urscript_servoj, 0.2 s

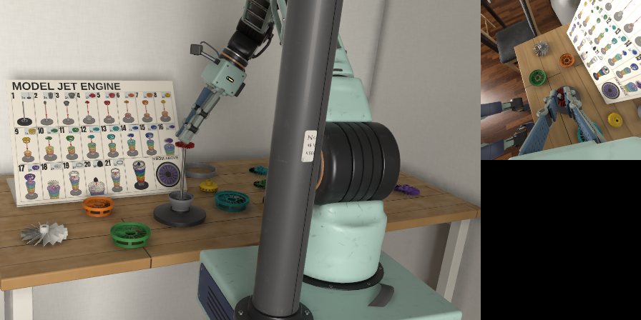R joints 0 42 -17 76 42 75 -117, 617 33 966, 2 50 -87, 100 -4 0, 16. Torso joints 313. Base. Camera -577 409 1300, 88 -38 -30, -37 -93 10
servoj([-0.0009, 0.7363, -0.2971, 1.3231, 0.7417, 1.3077, -2.0359])
rq_move(225)
set_torso([0.313])
set_base([0.000, 0.000, 0.0000])

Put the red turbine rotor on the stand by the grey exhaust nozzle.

servoj([0.0027, 0.7859, -0.2838, 1.3688, 0.7668, 1.2250, -2.0952])
rq_move(255)
